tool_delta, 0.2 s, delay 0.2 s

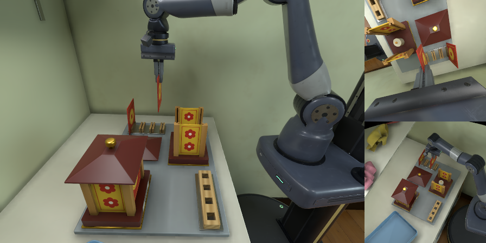R -76 206 658, 0 100 0, -100 0 0, 2. Base. Camera 477, 2 50 86, 100 -4 0

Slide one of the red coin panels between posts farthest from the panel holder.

R545416469500500500498 B500500500
